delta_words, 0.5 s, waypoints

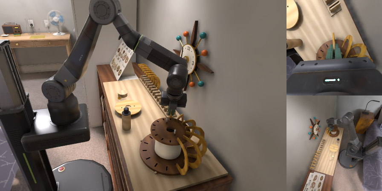R 152 493 708, 4 96 29, 99 0 -14, 5. Base. Camera 655, 2 49 87, 100 -4 0

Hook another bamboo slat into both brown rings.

R left 1 away 2 close 4 B500500500
